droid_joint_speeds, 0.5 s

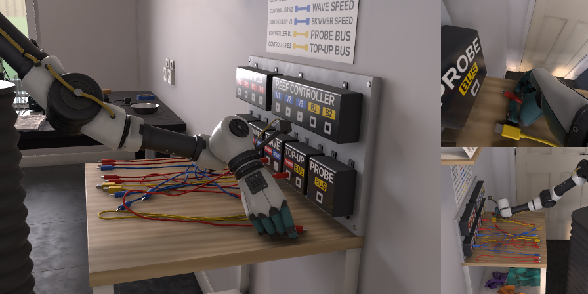R joints 24 36 41 -15 -64 132, 398 -713 -4, 37 -32 -88, -65 -76 0, 12, tips 17 28 105, 17 67 107, 6 43 74, -10 40 66, -22 39 59. Torso joints 402. Base. Camera -252 -1156 373, 69 68 -26, 70 -71 1

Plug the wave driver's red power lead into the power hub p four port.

[0.00, 0.00, -0.01, 0.00, 0.00, 0.00, 0.96, 0.002, 0.008, 0.000, 0.001, -0.015, 0.002, 0.000, 0.000, 0.000, 0.000, 0.000, 0.000, 0.000, 0.000, 0.000, 0.000, 0.000, 0.000, 0.000]
